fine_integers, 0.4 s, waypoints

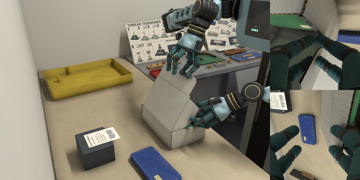R 528 -77 280, 42 -7 -91, -89 15 -42, 46, tips 18 -31 131, 19 31 131, -19 31 131, -19 -31 131. L 510 0 105, 58 -58 -57, 55 79 -25, 0, tips 19 8 131, 19 -8 131, -19 -8 128, -19 8 128. Base. Camera 1096 487 607, -50 -74 -45, -82 57 -3
52757,-7669,27976,-18274,21475,-4729,4591,1840,-3116,13095,1857,3095,13103,-1857,3118,13067,-1857,-3119,13117,51022,23,10522,5367,21855,-6141,0,1857,816,13115,1857,-791,13120,-1857,-781,12843,-1857,779,12773,0,0,0

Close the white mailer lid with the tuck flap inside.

50957,-7442,26407,-18816,22167,-3568,4627,1842,-3120,13141,1857,3122,13107,-1857,3154,13075,-1857,-3182,13099,51065,25,10415,5379,21881,-6118,12,1857,757,13106,1857,-857,13116,-1857,355,12273,-1857,-269,12280,12,-12,-3
